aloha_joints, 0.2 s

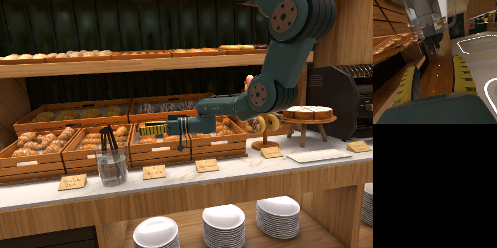R joints 71 -42 54 75 91 -61 86, 310 -271 208, 98 -18 -2, 18 98 0, 74. Torso joints 516. Base. Camera 265 498 361, -15 -97 -19, -99 16 -6
[1.235, -0.741, 0.940, 1.303, 1.592, -1.059, 1.497, 0.80, 0.516, 0.000, 0.000, 0.000]

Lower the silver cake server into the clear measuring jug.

done
